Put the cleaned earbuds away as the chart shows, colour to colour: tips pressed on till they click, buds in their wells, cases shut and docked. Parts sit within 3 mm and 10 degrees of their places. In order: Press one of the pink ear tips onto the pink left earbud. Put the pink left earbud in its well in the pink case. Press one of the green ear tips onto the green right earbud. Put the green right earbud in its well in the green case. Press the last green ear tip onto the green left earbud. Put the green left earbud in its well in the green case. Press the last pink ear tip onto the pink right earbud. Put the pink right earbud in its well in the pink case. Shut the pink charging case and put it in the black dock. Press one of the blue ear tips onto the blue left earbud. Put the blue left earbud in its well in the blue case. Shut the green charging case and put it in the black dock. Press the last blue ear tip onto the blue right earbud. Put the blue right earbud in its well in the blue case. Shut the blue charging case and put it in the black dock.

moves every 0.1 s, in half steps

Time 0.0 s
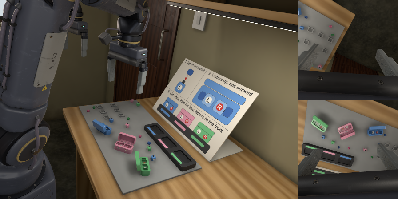C526 R489572413500600500420500560110e465499341 L430570484500600500420500560110e362501445

R498498499 L498498499
B501501495
B503503483
B506505467
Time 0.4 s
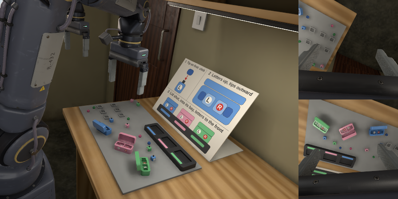C526 R491572411500600500422500563110e464499340 L433570483500600500422500562110e364501446

B509507452
B511509439
B512511431
B513511428
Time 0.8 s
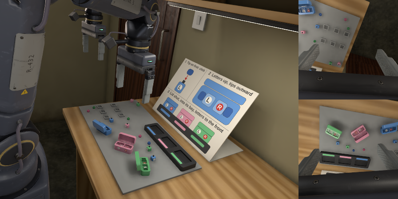C526 R497572399500600500434500575110e458499334 L452570480500600500434500575110e376501454

B513511427
B512510433
B511509441
B508507456
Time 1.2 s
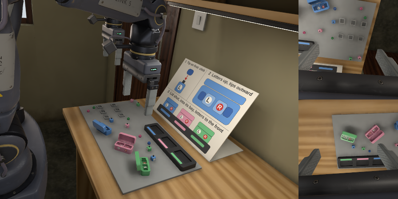C526 R500572385500600500449500586110e450499327 L471570473500600500449500586110e393501462

B505504471
hold
hold
R498500499
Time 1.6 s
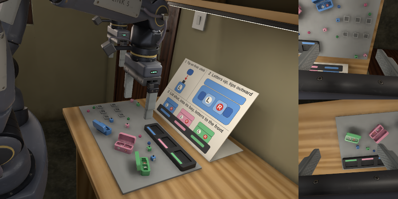C526 R501572382500600500452500588110e448499325 L475570470500600500452500588110e398501463

L498500499
hold
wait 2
R492506523500500500460 L509518489500504500460
R484514546500500500460 L523540474500508500460
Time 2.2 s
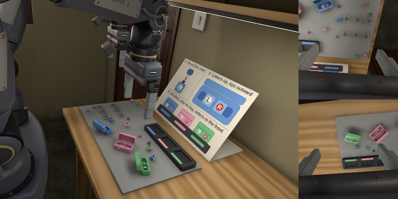C526 R500573383500600500452500588110e449499326 L475571470500600500452500588110e398501463

R480518560500500500460 L543572455500512500460
R481518556 L556596440500516500500
R488510534501500498460 L564612430501520498500
R495504513501500498460 L568616428501520498460
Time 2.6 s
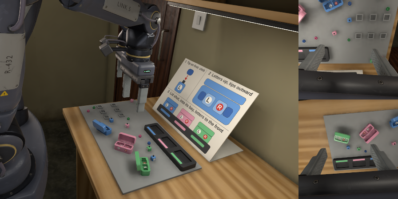C526 R497576394500600500452500588076e453499332 L486590459499600500462500593082e412506461

R497498501500500500460 L568616428499520497460
R498498499502500501462 L567616429499520497460
L566612431499520497460
R498500499500500500500 L563606432501520498470
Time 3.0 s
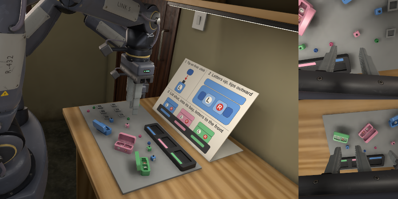C526 R497576394500600500452500588024e453499331 L500614444499600500476500597035e432517456

L551586446501516498500
L534558464499510497500
L518526485499506497500
hold
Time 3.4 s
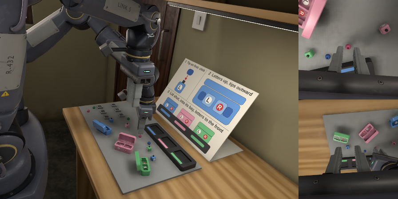C526 R497576394500600500452500588024e453499332 L508627436500600500484500599019e443527452

L500498500
hold
R498498499
hold
R497496498
L497496501
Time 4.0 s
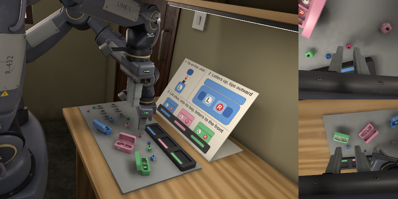C526 R497576394500600500452500588024e453499331 L508627436500600500484500599019e443527452

hold
L497498501
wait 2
L497510501
L497522501
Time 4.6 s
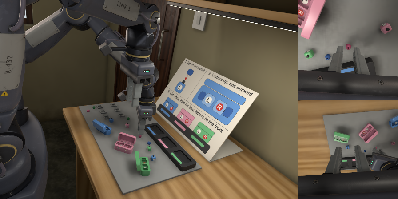C526 R497576394500600500452500588024e453499331 L508628436500600500484500599019e443527452

L497526501
L497522501
L497514501
L499506502
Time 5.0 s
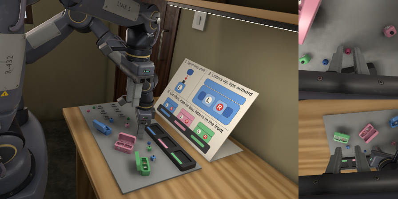C526 R497576394500600500452500588024e453499331 L508633436500600500484500599019e445529452

L500500500
hold
hold
L498500499500500500496
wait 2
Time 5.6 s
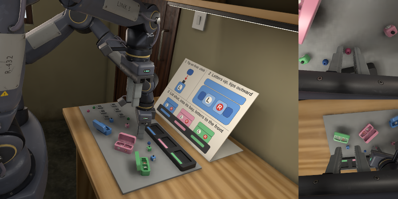C526 R497576394500600500452500588024e453499331 L508633436500600500484500599019e445530452

hold
hold
hold
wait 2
L497498501500500500496
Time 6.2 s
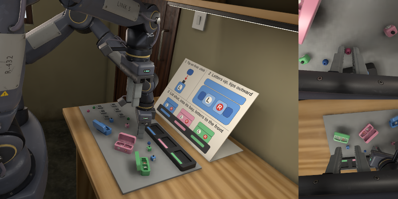C526 R497576394500600500452500588024e453499331 L508633436500600500484500599011e445530452

hold
L497498501500500500497
hold
L498498499
hold
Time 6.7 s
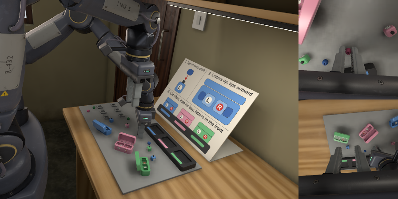C526 R497576394500600500452500588024e453499331 L508633436500600500484500599011e445530452

L496486503
L492464507
L477452526500502500500
L451454555500504500500
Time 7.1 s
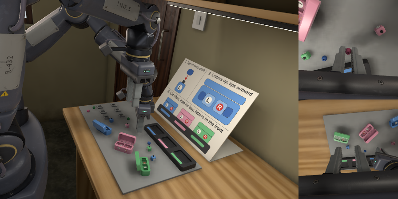C526 R497576394500600500452500588024e453499331 L505626439500600500485500599011e442526453

L437470573500506500500
L443486562498506499500
L463496539
hold
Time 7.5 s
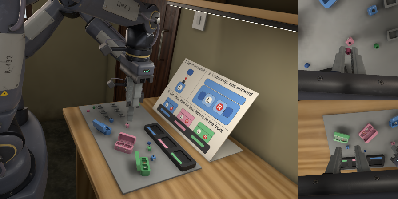C526 R497576394500600500452500588024e453499331 L495623451501600499488501599011e432519461

L495500504
L498500499
L498498499502500501500
L498498499
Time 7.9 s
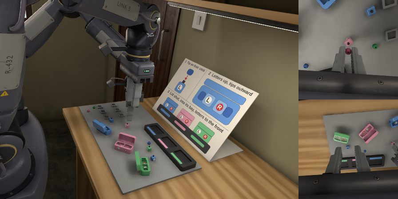C526 R497576394500600500452500588024e453499331 L495623451500600500488500599011e432519461

hold
L496506500500500500494
L489516499500500500494
L487520499500500500494
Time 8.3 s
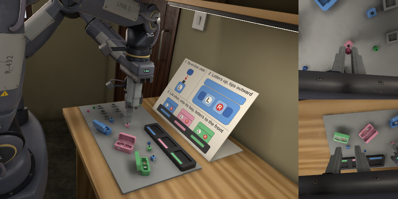C526 R497576394500600500452500588024e453499331 L494626451500600500488500599011e433520461

L491516500
L497512501
L498512499
L498508499
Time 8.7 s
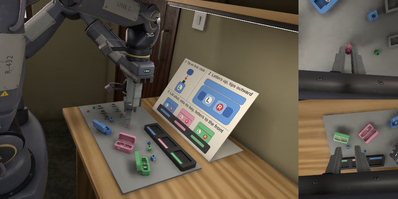C526 R497576394500600500452500588024e453499331 L494629450500600500488500599011e434521461

L498504499
hold
hold
L497506501
L496510500
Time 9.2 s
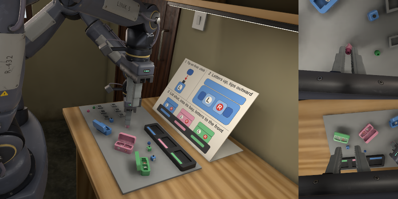C526 R497576394500600500452500588024e453499331 L494629450500600500488500599011e434521461

L496514500
L496518500
hold
hold
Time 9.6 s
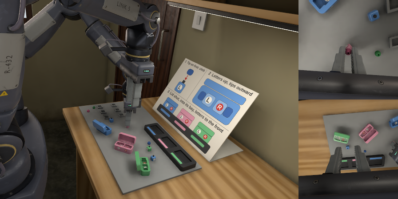C526 R497576394500600500452500588024e453499332 L494630451500600500488500599011e434521461

L496502500
R496498503502504501500 L498490499
R498498512507518504500 L497468498498496499500
R497496526515538510500 L498442492493488496500
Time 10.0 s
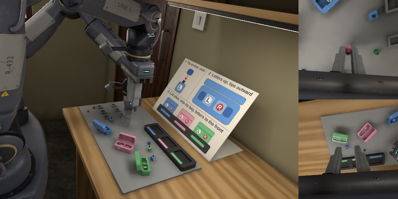C526 R497576396498600503459496591024e453499331 L494626450501600499486501599011e433520461

R497498546526568523500 L497418480475462491500
R497498563532590536500 L498414467457436487500
R498504574533602548500 L497434455442414489500
R498514574528602557500 L497466448431408496500
